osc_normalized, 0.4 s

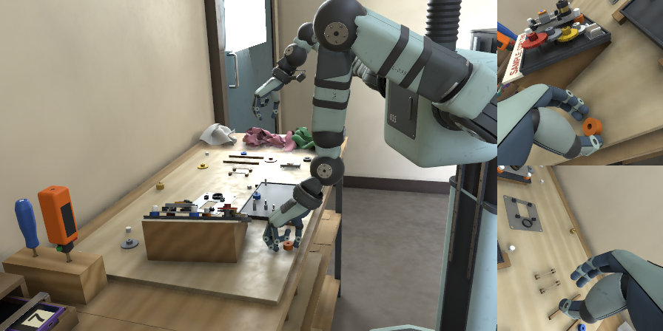R 374 -408 202, 0 0 -100, 100 1 0, 27, tips 12 19 104, 20 60 106, 5 59 106, -8 34 55. L 412 67 24, -4 -1 -100, -100 8 4, 32, tips 13 -16 105, 20 -61 105, 5 -61 105, -8 -34 56. Base. Camera 557 897 527, -8 -93 -35, -99 11 -6

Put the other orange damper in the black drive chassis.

[-0.001, 0.002, 0.001, 0.000, 0.000, 0.000, 0.33, 0.000, 0.000, 0.000, 0.000, 0.000, 0.000, 0.000, 0.000, 0.000, 0.000, 0.000, 0.000, -0.003, 0.001, -0.038, 0.006, 0.005, 0.000, 0.17, 0.000, 0.000, 0.000, 0.000, 0.000, 0.000, -0.001, -0.010, 0.005, 0.000, 0.000, 0.000, 0.000, 0.000, 0.000]
